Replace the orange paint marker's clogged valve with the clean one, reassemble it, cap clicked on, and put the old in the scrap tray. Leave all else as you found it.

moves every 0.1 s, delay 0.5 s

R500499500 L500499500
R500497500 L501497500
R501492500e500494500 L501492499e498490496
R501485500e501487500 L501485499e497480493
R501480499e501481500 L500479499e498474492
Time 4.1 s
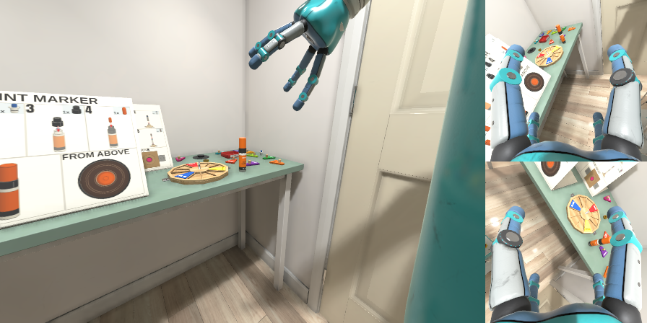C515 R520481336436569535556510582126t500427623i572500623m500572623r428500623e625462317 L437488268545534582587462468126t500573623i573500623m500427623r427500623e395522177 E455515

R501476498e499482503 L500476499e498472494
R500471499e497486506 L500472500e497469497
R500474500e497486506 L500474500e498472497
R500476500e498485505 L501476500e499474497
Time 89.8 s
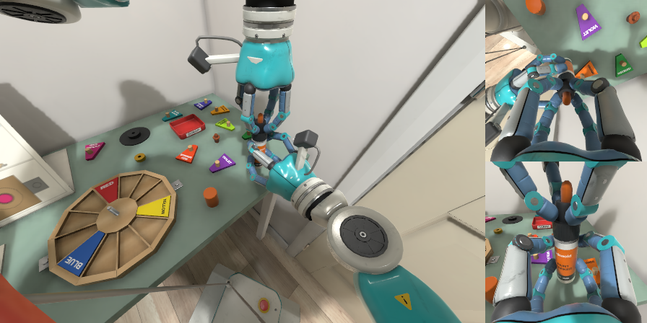C549 R515560313452511587566570528036t500475622i525500622m500525622r474500622e557548196 L513546313502600498421502561015t500515622i514500622m500486623r486500622e440498323 E523549

Ri468506481m503468481r530506482 L500498500501559499500t500484491i479500487m500522486r522500487
Ri469506482m503467481r531506482 L500498500501559499500
Ri469506482m503467481r531506482 L500498499501558499500i478500486m500523485r523500486
Ri469506482m503467481r530506482 L500498499502558499500
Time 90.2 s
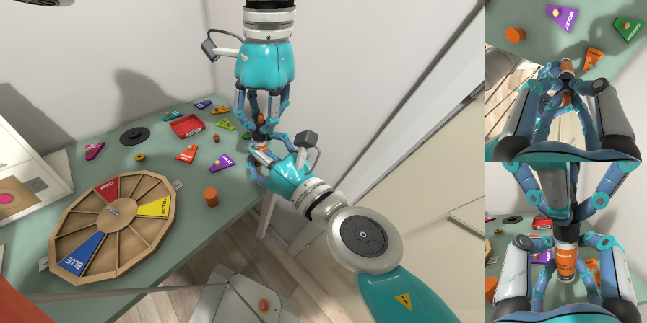C549 R516560313452511587566570527036t500475622i525500622m500525622r474500622e557548196 L512546313502600498486502599015t500515622i514500622m500486622r486500622e440493325 E523549

Ri469506482m503468481r530506482 L500498499502559499500t500484490m500524484r524500485
Ri469506482m503468481r530506482 L500498500501559500500t500483490i477500485
Ri469506482m503468481r530506482 L500498500501558500500
Ri469506482m503467481r531506482 L500498500502558499500t500482489i476500484m501525483r525500484
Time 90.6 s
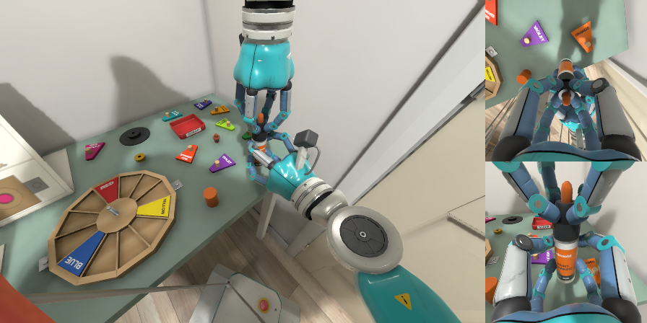C549 R516560313452511587566570527036t500475622i525500622m500525622r474500622e557548196 L512546313502600499566499575015t500515622i514500622m500486622r486500622e441488326 E523549

Ri469506482m503467481r531506482 L500498500502559499500i475500484m501526482r526500483
Ri468506481m503468481r530506482 L500498499501559499500m501526482
Ri469506482m503468481r530506482 L500498499501558499500i475500483m501527481
Ri469506482m503468481r530506482 L500498500501558499500
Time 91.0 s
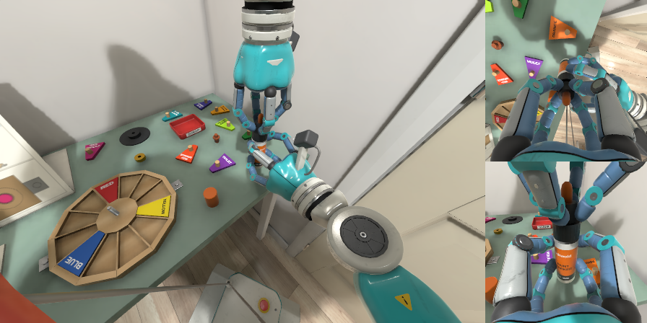C549 R516560313452511587566570527036t500475622i525500622m500525622r474500622e557548196 L512546313502600499600498498015t500514622i514500622m500486622r486500622e441483327 E523549

Ri469506482m503468481r530506482 L500498500502559500500
Ri468506481m503468481r531506482 L500498499502559500500
Ri468506481m503467481r531506482 L500498499501558499500
Ri468506482m503468482r530506482 L500498500501558499500
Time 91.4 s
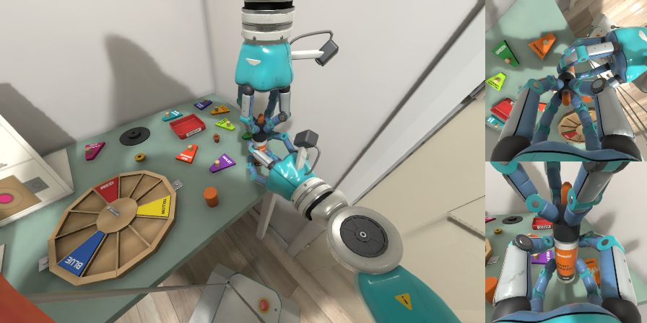C549 R516560313452511587566570527036t500475622i525500622m500525622r474500622e557548196 L512546313503600498564497423015t500514622i514500622m500487622r486500622e441480328 E523549

Ri469506482m503468482r530506482 L500498500502558499500
Ri468506481m503468481r530506482 L500498499502559499500
Ri469506482m503468481r530506482 L500498499501559500500m501526481r526501482
Ri468506481m503468481r530506482 L500498499501558500500m501527481
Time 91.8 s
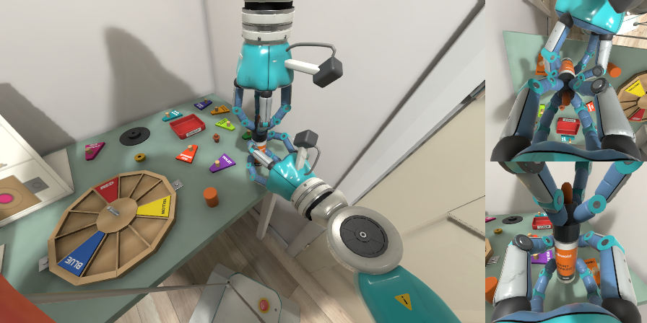C549 R516560313452511587566570528036t500475622i525500622m500525622r474500622e557548196 L512546313502600498483499401015t500514622i514500622m500487622r486500622e442477329 E523549

Ri468506481m503468481r530506482 L500498500501541499500t500481488i475501483m501527481
Ri468506481m503468481r530506482 L500498500501518499500i475501483m501527481
Ri468506482m503467481r530506482 Li475501483m501527481r527501482
Ri468506482m503467481r530506482 Li475501483m501527481r527501482
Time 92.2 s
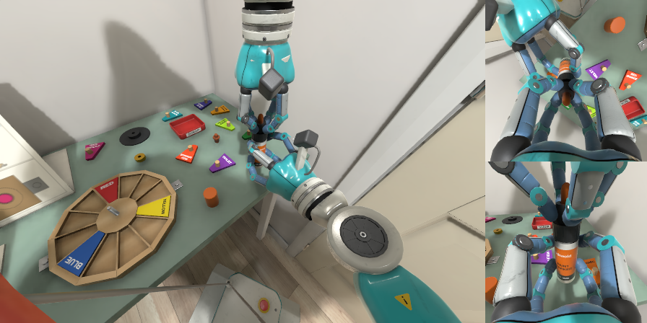C549 R515560313452511587566570528036t500475622i525500622m500525622r474500622e557548196 L512546313503600498414501448015t500514622i514500622m500487622r486500622e443474329 E523549

Ri468506481m503468481r530506482 L500498499i475501483m501527481r527501482
Ri468506481m504468481r530506482 Li475501483m502527481r527501482
Ri469506481m503468481r530506482 Li475501483m502527481r527501482
Ri469506481m503468481r530506482 L500497499i475501483m502527481r527501482
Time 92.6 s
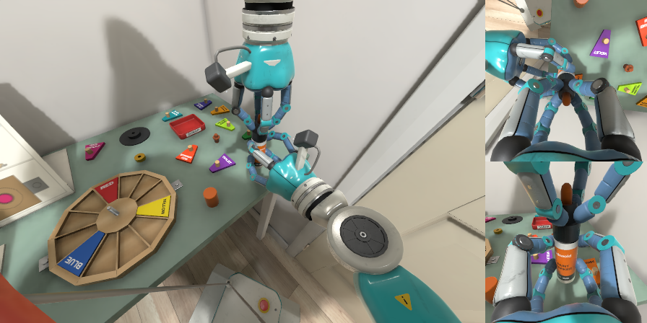C549 R516560313452511587566570527036t500475622i525500622m500525622r474500622e557548196 L512546313503600498400502493014t500514622i514500622m500487622r486500622e443473329 E523549

Ri468506481m503468481r530506482 Li475501483m502527481r527501482
Ri468506481m503467481r531506482 Li475501483m502527481r527501482
Ri469506482m503467481r531506482 Li475501483m502527481r527501482
Ri469506482m503468481r531506482 Li475501483m502527481r527501482
Ri469506482m504468481r531506481 Lt500487493i483501490m501519489r519501489
Ri469506482m504468482r530506482 Lt500497499i496500498m500505498r505500498
Ri468506481m503468481r530506482 Lt500501500i501500500m500499500r499500500
Ri469506482m503467481r531506482 Lt500502500i502500500m500498500r498500500
Ri469506483m503467481r531506482 Lt500503499i503500499m500497499r497500499
Ri469506483m503468481r531506482 Lt500505500i505500500m500494500r495500500
Ri469506482m503468481r530506482 Lt500507500i506500500m500493500r494500500
Ri468506481m503468481r530506482 Lt500505501i505500501m500494501r494500501
Ri468506481m503468481r530506482
Ri468506482m503467481r530506482 Li502500501
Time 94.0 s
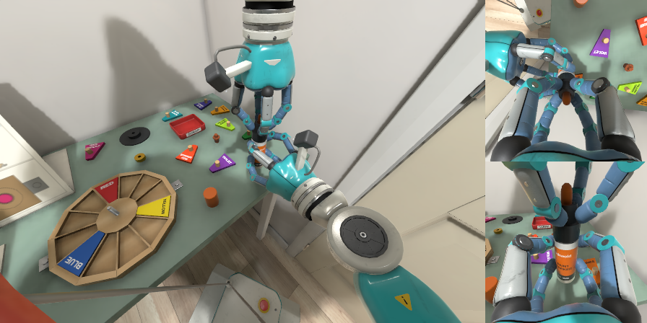C549 R516560313452511587566570527036t500475622i525500621m500525622r474500622e557548196 L513546313503600498400502493020t500517623i517500622m500484623r484500623e443473329 E523549

Ri469506482m503467481r530506482 L499499499500493501500m500499500
Ri469506482m503468481r530506482 L499499499499472501500m500499500
Rt500519490i469506482m503468481r530506482 L499499500499452500500
Ri468506481m503468481r530506482 L499499500499443500500
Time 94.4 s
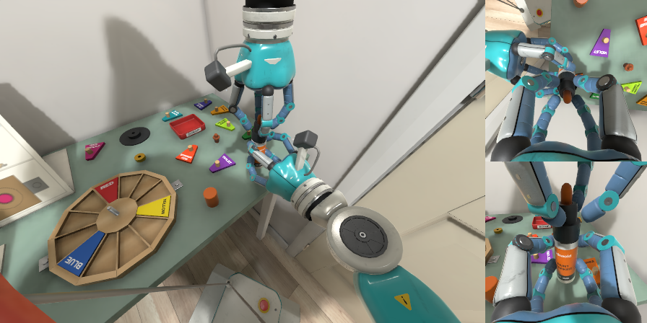C549 R515561313452511587566570527036t500475622i525500622m500525622r474500622e557548196 L513546313503600498400502493032t500524623i522500622m500478623r478500623e443473329 E523549

Ri468506481m503467480r530506482 L500499499499442500500
Rt500520490i467506480m503466479r531506481 L500499499499442500500
Ri466506479m503465478r532506481 L500499499499442500500
Ri466506479m503466479r532506481 L500499500499442500500
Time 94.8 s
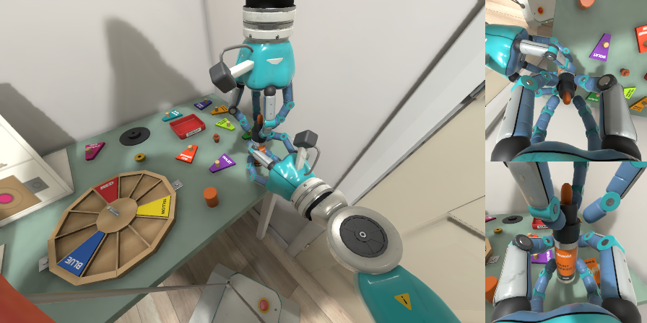C549 R516560313452511587566570527036t500475622i525500622m500525622r474500622e557548196 L512546313502600498406501466034t500524623i523500623m500477623r477500623e443474329 E523549

Ri467506480m503467480r532506481 L499499499499442500500
Ri468506481m503467480r532506481 L500498499499442500500
Ri468506481m503466480r531506481 L500499499499442500500
Ri467506480m503466479r531506481 L500499499499441500500
